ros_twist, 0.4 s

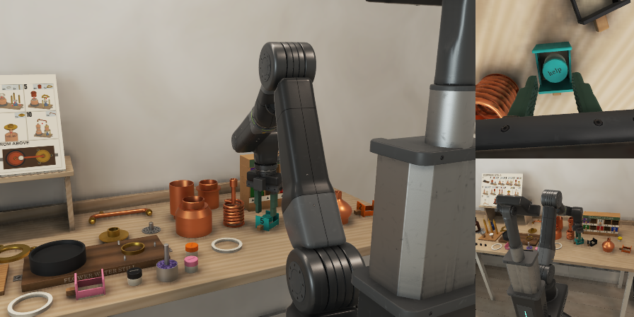R 554 -133 56, 1 -3 -100, -87 -50 0, 43. Base. Camera -522 434 506, 89 -39 -23, -40 -92 0

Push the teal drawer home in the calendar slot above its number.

twist: {linear: {x: -0.043, y: 0.075, z: -0.057}, angular: {x: -0.36, y: -0.21, z: 0.00}}
gripper: {position: 0.028}
cmd_vel: {linear: {x: 0.000, y: 0.000}, angular: {z: 0.000}}
